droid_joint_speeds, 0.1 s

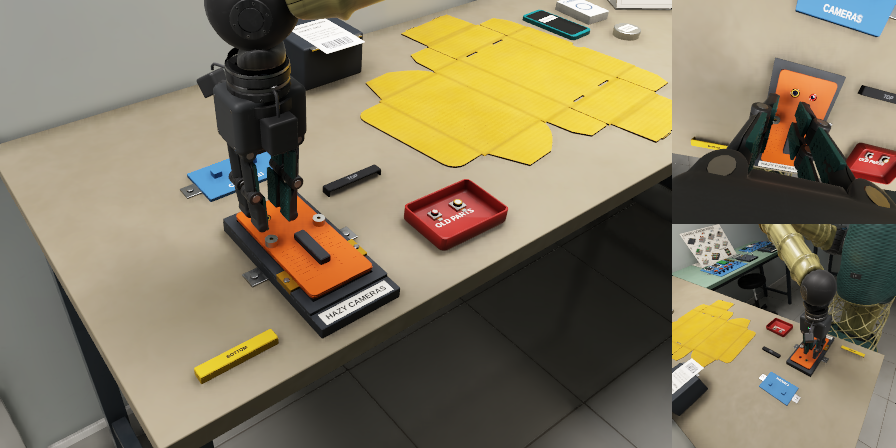R joints 118 11 61 88 -60 -71 60, 758 108 73, 0 0 -100, 8 -100 0, 25. Torso joints 471. Base. Camera 205 328 536, 67 -37 -64, -48 -88 1

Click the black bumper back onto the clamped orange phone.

[-0.03, 0.27, -0.05, 0.02, -0.10, -0.07, -0.31, 0.42, 0.002, 0.000, 0.000, 0.00]
